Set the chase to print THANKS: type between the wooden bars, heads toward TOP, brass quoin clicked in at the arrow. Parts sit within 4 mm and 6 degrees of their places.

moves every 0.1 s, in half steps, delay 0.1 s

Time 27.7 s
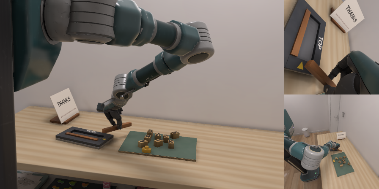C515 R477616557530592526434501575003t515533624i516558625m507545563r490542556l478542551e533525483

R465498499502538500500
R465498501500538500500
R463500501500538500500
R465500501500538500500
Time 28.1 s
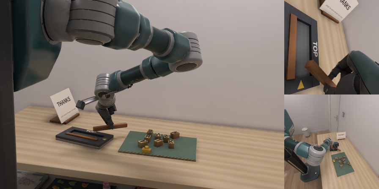C515 R471616557536592517457500590003t515533624i516558625m507545563r490542556l478542551e527532487

R465500501500538500500
R467498502500538498500
R465500501500536498500
R465500501500536500500
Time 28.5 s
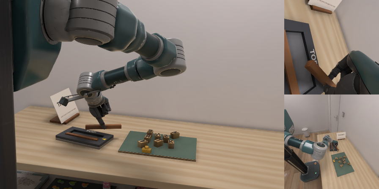C515 R464616557540591506483500599003t515533624i516558625m507545563r490542556l478542551e517537493

R467500500500538500500e441510530
R467500500500538500500e438498534
R467500502500538498500e433492535
R467502502500538498500e432494530
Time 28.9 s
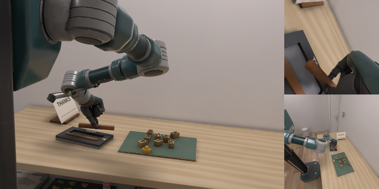C515 R457617558540592495511500599003t515533624i516558625m507545563r490542556l478542551e505539499

R467502502500534500500e439504521
R469506500500530500500
R473512499500522500500
R475514500500514500500
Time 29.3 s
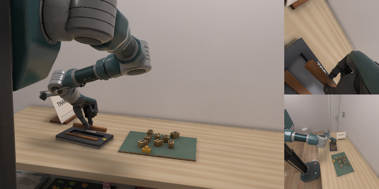C515 R451618558538591486534500594003t515533624i516558625m507545563r490542556l478542551e493540503

R484512498500508498500
hold
hold
hold
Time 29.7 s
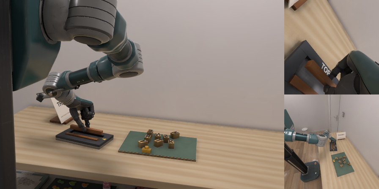C515 R449620558538591484539500592003t515533624i516558625m507545563r490542556l478542551e487542504

R500508500501500496500
R500516502500500494500
R498518501498500493500
R496512499499500496500
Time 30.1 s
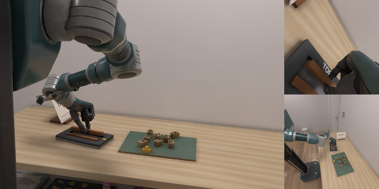C515 R449622558540590484539499592003t515533624i516558625m507545563r490542556l478542551e485543504

R494506499
R494502500
R496502501501500502500t503515495r500501500
R497506497502500507500
